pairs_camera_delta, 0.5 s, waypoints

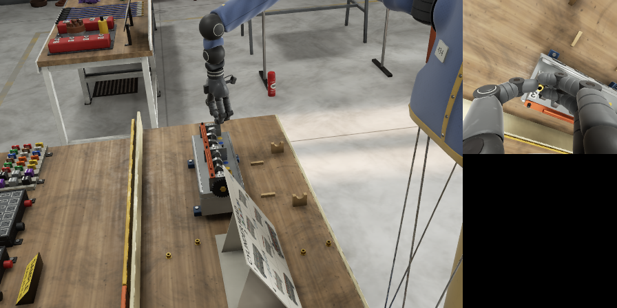R -48 -130 1942, 5 85 53, 50 44 -75, 1, tips 0 -14 159, 15 5 157, -15 14 161. Base. Camera 1081, -5 -85 -52

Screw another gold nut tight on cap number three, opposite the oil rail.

position x=+0 y=+5 z=-8 rotation rx=+2.7 ry=+46.5 rz=+28.9 grip=-1 thumb thumb_x=+0 thumb_y=+7 thumb_z=-5 index index_x=+0 index_y=+0 index_z=+0 middle middle_x=+0 middle_y=-8 middle_z=-4 | base forward=+0 left=+0 turn_left=+0.0
